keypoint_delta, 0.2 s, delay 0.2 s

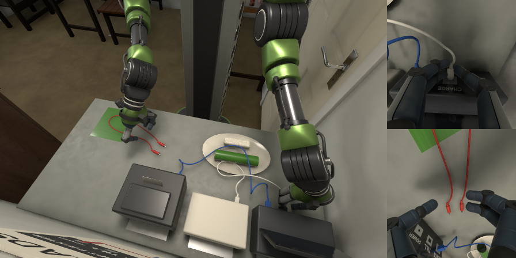R -189 572 360, 0 100 0, 55 0 84, 46, tips 0 -32 130, 12 31 131, -12 31 131. L 293 589 115, -4 100 -9, 96 2 -27, 6, tips 0 12 146, 12 -10 147, -12 -13 147. Base. Camera 635, 0 83 55, 100 0 0

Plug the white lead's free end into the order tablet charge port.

R500500500t500500500i500500500m500500500 L503500505495500503506500499t500488495i500510496m500510496 B500500500
